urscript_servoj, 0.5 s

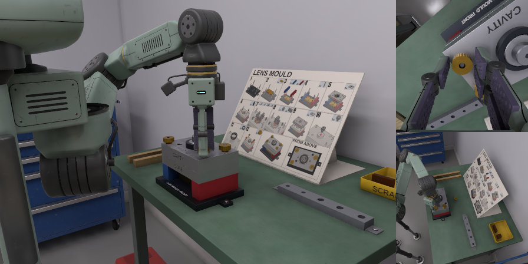R joints -64 109 51 132 48 103 139, 481 -47 985, -1 1 -100, 62 78 0, 34. Torso joints 570. Base. Camera 76 -605 1188, 56 79 -24, 81 -58 -4
servoj([-1.1229, 1.9102, 0.8845, 2.3066, 0.8393, 1.7999, 2.4248])
rq_move(183)
set_torso([0.570])
set_base([0.000, 0.000, 0.0000])

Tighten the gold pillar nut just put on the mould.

servoj([-1.2250, 2.0175, 0.9093, 2.3121, 0.7968, 1.6900, 1.3110])
set_torso([0.571])
